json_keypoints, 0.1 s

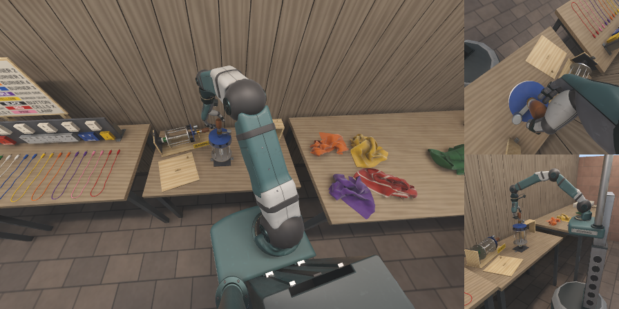R 623 64 349, -7 -60 -80, 10 79 -60, 49, tips 15 15 124, 21 79 125, 4 79 125. Camera 10 154 926, 56 -15 -82, -26 -96 0
{"arm": {"points": [631.0, 136.1, 444.9, 619.3, 37.1, 369.7, 626.0, 91.7, 328.3], "thumb": [15.3, 15.0, 124.2], "index": [21.1, 78.9, 125.4], "middle": [4.3, 78.7, 125.4]}}

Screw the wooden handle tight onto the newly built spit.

{"arm": {"points": [598.4, 131.4, 445.9, 630.4, 37.4, 370.4, 612.7, 89.3, 329.3], "thumb": [15.4, 15.4, 124.2], "index": [21.1, 79.1, 125.4], "middle": [4.3, 78.7, 125.3]}}
